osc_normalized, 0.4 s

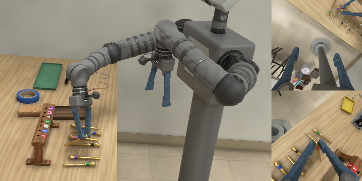R 609 63 104, -1 47 -88, 81 52 27, 16. L 369 192 327, 0 0 -100, 6 -100 0, 124. Camera 1088 1538 1067, -38 -82 -43, -92 37 10

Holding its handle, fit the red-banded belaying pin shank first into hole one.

[0.123, -0.040, 0.195, 0.294, 0.115, -0.307, 1.00, 0.000, 0.000, 0.000, 0.000, 0.000, 0.000, -1.00]
